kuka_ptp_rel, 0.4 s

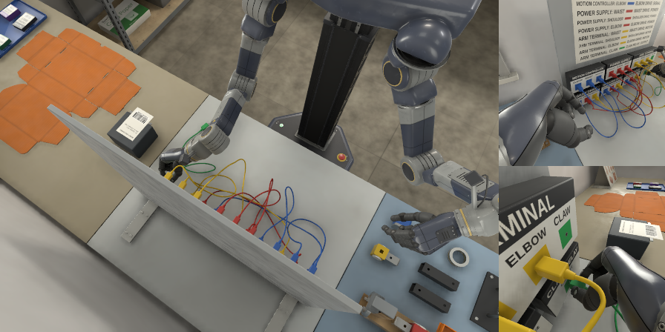R joints 9 24 -25 87 -35 -83 111, 592 -256 79, 61 3 -79, 6 -100 1, 1, tips 18 35 124, 16 58 125, 7 45 62, -10 43 56, -22 42 51. L joints 60 47 -10 90 79 -115 -6, 421 361 271, -2 -61 -79, -95 25 -17, 11, tips 15 -28 124, 15 -65 125, 7 -43 74, -10 -40 66, -21 -39 59. Torso joints 529. Base. Camera 738 181 1056, -31 -23 -92, -54 84 -3

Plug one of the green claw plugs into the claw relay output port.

R: PTP_REL {A1 -0.57, A2 1.39, A3 0.13, A4 -1.93, A5 0.33, A6 0.22, A7 0.58}
R: GRIP(0.0)
L: PTP_REL {A1 -0.07, A2 0.05, A3 -0.06, A4 -0.19, A5 -0.10, A6 0.10, A7 -0.09}
